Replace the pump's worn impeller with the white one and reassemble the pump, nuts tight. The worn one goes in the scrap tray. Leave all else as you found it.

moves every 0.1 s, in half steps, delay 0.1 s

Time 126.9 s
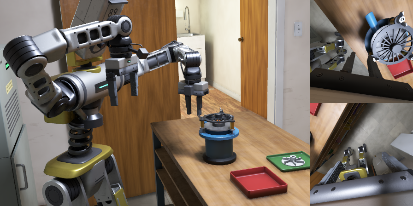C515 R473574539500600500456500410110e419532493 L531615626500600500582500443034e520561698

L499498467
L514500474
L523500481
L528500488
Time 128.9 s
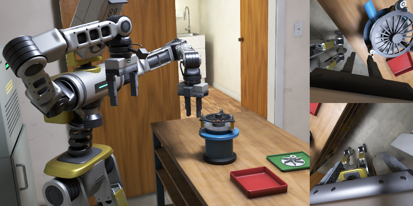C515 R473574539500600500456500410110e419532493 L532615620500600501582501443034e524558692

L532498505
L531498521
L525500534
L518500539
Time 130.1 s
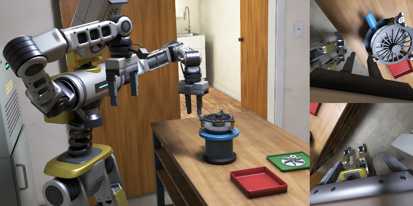C515 R473574539500600500456500410110e419532493 L532615627500600500583500444034e520561698

L497498465
L514500474e511484477
L523500481e509490483
L528500488
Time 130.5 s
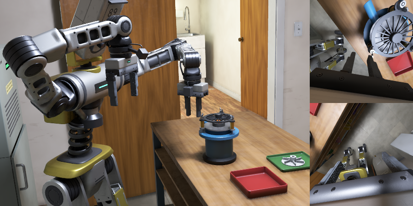C515 R473574539500600500456500410110e419532493 L532615620500600500582500443034e524558692

L532500505
L531500523
L525500534
L518500539
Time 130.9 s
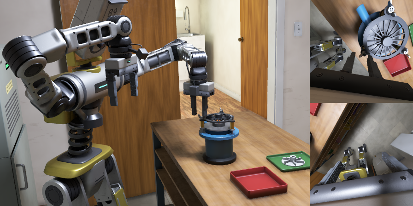C515 R473575539500600500456500410110e419532493 L537615622499600500582500443034e524559692

L503500535
L488500527
L477500519
L470500512
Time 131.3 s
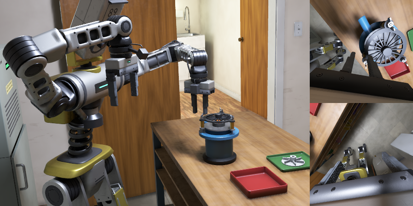C515 R473575539500600500456500410110e419532493 L538615628500600500582500443035e520561698

L468500495
L469500479
L475500466
L482500461
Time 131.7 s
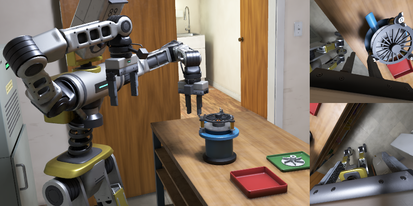C515 R473574539500600500456500410110e419532493 L531615627500600500583500444034e520561698

L497498465
L512498473e511484477
L523500481e509490483
L528500488
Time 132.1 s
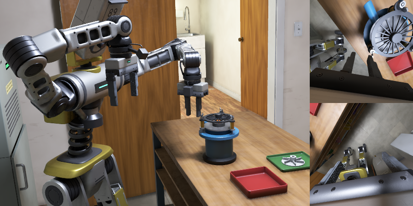C515 R473575539500600500456500410110e419532493 L531614620500600500582500443034e524558692

L532500505
L530500519
L517500519
hold
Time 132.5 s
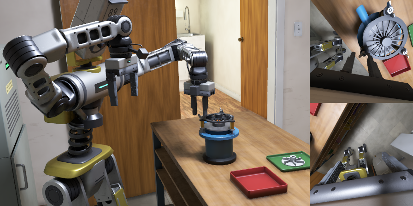C515 R473574539500600500456500410110e419532493 L538614622500600500582500443034e524559692

hold
hold
L505500497500540500500
L509502493500580500500
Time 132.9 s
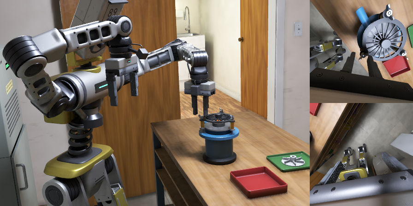C515 R473575539500600500456500410110e419532493 L538614622500600500580500440034e523559693

L507512495500596500500
L504518499500590500466e502506498
L500514500500556500500
hold
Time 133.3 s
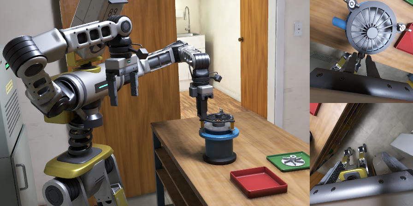C515 R473574539500600500456500410110e419532493 L539617621500600500528501404014e524561692

hold
L500502500500500500500
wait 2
L500498500500484500500
L500496500500470500500
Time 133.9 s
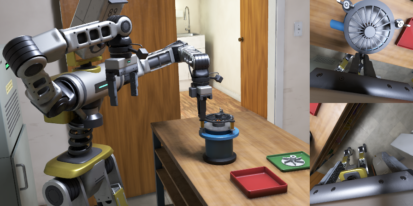C515 R473575539500600500456500410110e419532493 L539617621500600500525500403013e524561692

L500494500500464500500
L500494500500464500500
L500496500500478500500
hold
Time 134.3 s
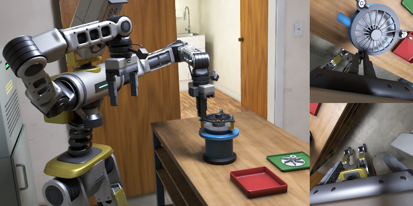C515 R473574539500600500456500410110e419532493 L539616621500600500549500413013e524560692

hold
L500492498
L499486506
L494490540
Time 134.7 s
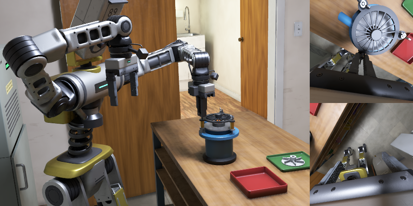C515 R473574539500600500456500410110e419532493 L539615621500600500550500413013e524560692

L486502579
L483526603
L481552610500498500500
L482572608
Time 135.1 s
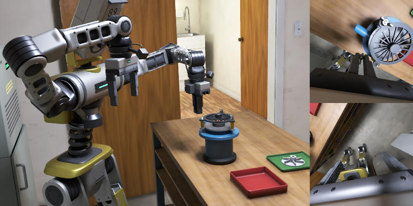C515 R473574539500600500456500410110e419532493 L536618638500600500550500413013e516565704

L483582601
L484592591
L486598583
L487604571e440522525
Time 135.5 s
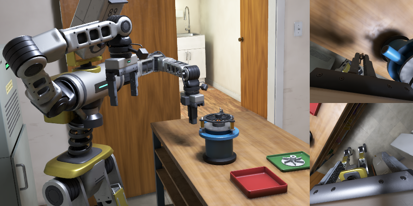C515 R473574539500600500456500410110e419532493 L533637660500600500550500414013e497575720

L491604557
L494582538
L497556522
L499528510
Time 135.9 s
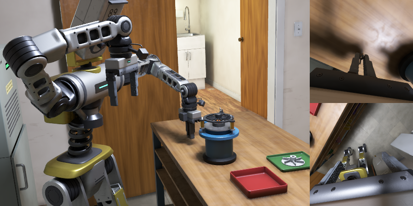C515 R473574539500600500456500410110e419532493 L531656670500600500550500414013e488578724

hold
hold
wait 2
L500510500
L500518500500502500500
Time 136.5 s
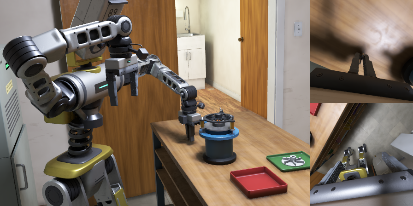C515 R473574539500600500456500410110e419532493 L531659671500600500550500414013e489577724

L500518500
L500512500500500500517
hold
hold
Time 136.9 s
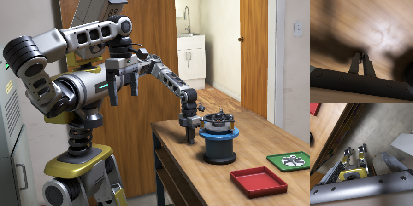C515 R473575539500600500456500410110e419532493 L531662671500600500550500413018e490577723

hold
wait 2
L500494500
L500488500
L500476498
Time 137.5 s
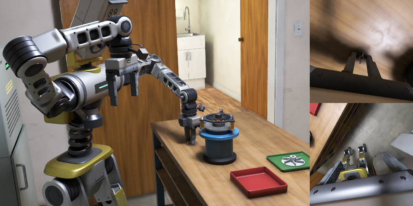C515 R473575539500600500456500410110e419532493 L531661671500600500550500413030e490577723

L503462496500504500500
L510436485500526500500
L516414472500552500500
L524402459500566500500
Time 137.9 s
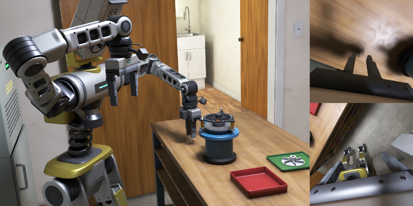C515 R473574539500600500456500410110e419532493 L532650669500600500538500407030e488577724

L530400450500570500500
L535402441500570500500
L538408435500570500500
L543416428500570500500
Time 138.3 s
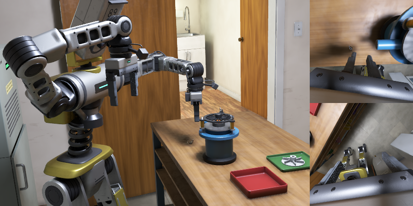C515 R473574539500600500456500410110e419532493 L539629658500600500487500401030e497575720

L548424422500570500500e578458437
L551434415500570500500
L554444411500570500500
L557460405500572500500
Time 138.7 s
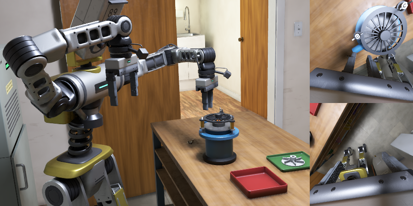C515 R473574539500600500456500410110e419532493 L549613640500600500438500421030e514566706

L559472404500570500500
L557490403500568500500
L554506409498564498500
L541514431498548498500
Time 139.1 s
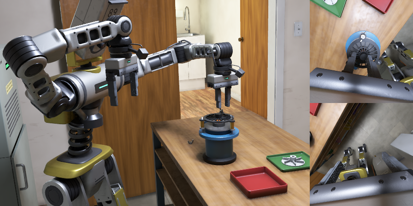C515 R473575539500600500456500410110e419532493 L561608619499600500407499462030e528561686

L526516459500530498500
L515510484500514498500
L505504497
L500500500498500500500
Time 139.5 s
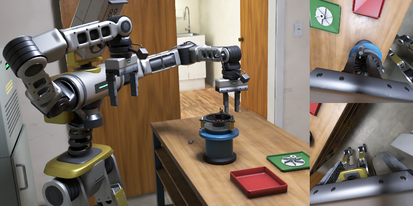C515 R473575539500600500456500410110e419532493 L566610612500600501402500482030e532561674

hold
L500502500
L500510500500502500500
L502518502
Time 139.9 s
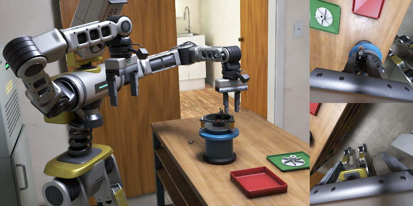C515 R473575539500600500456500410110e419532493 L566611611500600500402500482030e532561675

L502528502
L500536500
L500528500e500502502
L500514500500500500470e500498500
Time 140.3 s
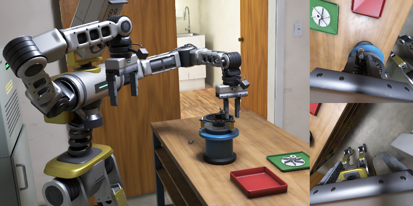C515 R473575539500600500456500410110e419532493 L566617612500600500402500482030e532564675

L500504500
hold
hold
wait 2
L500502500500478500500
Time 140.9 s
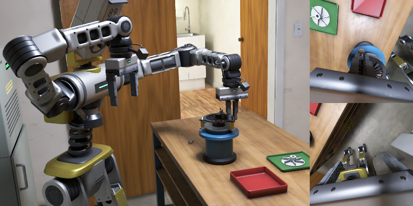C515 R473575539500600500456500410110e419532493 L567618612500600500402500482013e532564675

L500502500500452500500
L500502500500428500500
L500502500500412500500
L498502500500404502500
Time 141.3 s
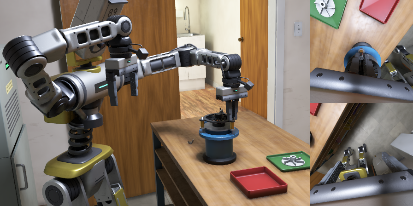C515 R473575539500600500456500410110e419532493 L567618612500600500412500453013e532564675

L498502500500404502500
L498502500500404502500e498490500
L498502500500404500500
L498502500500402500500
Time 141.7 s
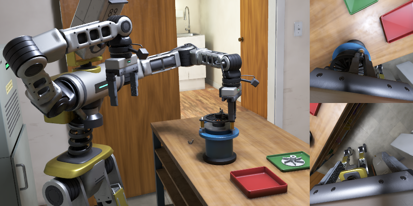C515 R473575539500600500456500410110e419532493 L567618612500600500464500407013e532563675

L498502500500404502500
L498502500500404502500
L498502500500404502500
L498502498500404500500
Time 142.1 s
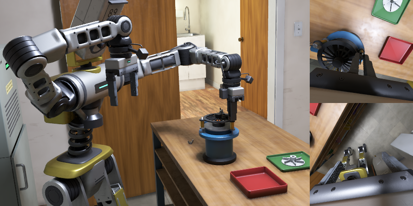C515 R473574539500600500456500410110e419532493 L567618612500600500534500406013e532562675

L498502498500410500521
L498502498500444502500
L500500498500480500500e498492502
L500498500
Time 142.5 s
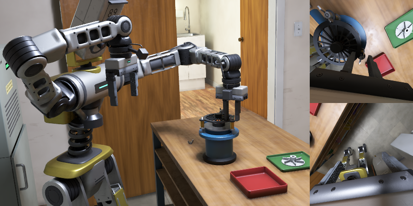C515 R473575539500600500456500410110e419532493 L566618612500600500581500441034e532561675

hold
hold
hold
L505490497
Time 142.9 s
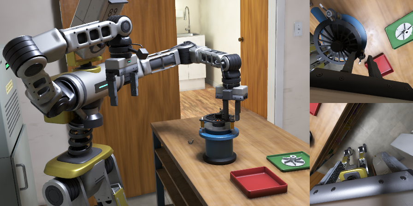C515 R473575539500600500456500410110e419532493 L566618612500600500582500443034e532560675

L507480491
L499484478
L493494469
L500500470
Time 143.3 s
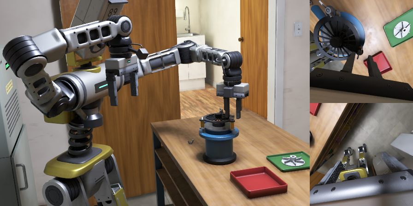C515 R473574539500600500456500410110e419532493 L567615608500600500582500442034e532559673

L512500475
L521500481
L528500488498500500500
L532500505
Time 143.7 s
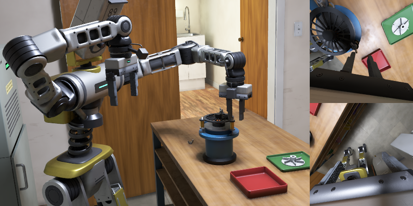C515 R473574539500600500456500410110e419532493 L569615604500600500582500443034e533559667

L531500521
L527500534
L520500539
L505502535
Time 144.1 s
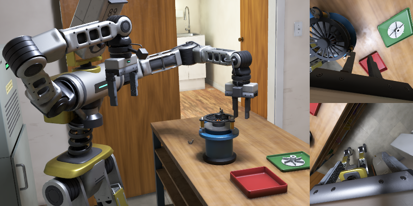C515 R473574539500600500456500410110e419532493 L575615608500600499582500443034e534560667

L486500526
L477500519
L472500514
L468500497
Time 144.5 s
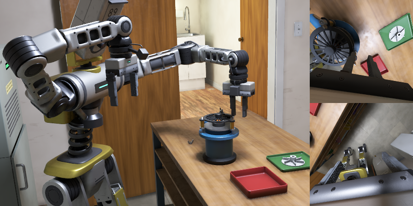C515 R473575539500600500456500410110e419532493 L573615613501600499582499443033e532560673

L469500479
L473500466
L480498459
L495498463
